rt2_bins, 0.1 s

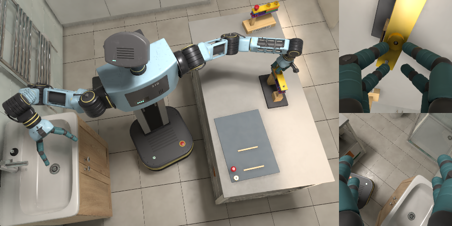R 219 -406 1357, 66 16 -73, 34 -93 10, 112, tips 19 -66 131, 19 66 131, -19 66 131, -19 -66 131. L 184 717 983, -8 0 -100, 4 -100 0, 17, tips 19 17 131, 19 -17 131, -19 -17 131, -19 16 131. Base. Camera 668 -76 2379, -35 10 -93, 44 90 -7

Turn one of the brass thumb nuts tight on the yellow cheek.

0 128 128 128 128 128 128 0 128 128 128 128 128 128 128 128 128 128 128 128 130 126 129 128 130 171 215 128 128 128 128 128 128 128 128 128 128 128 128 128 128 128
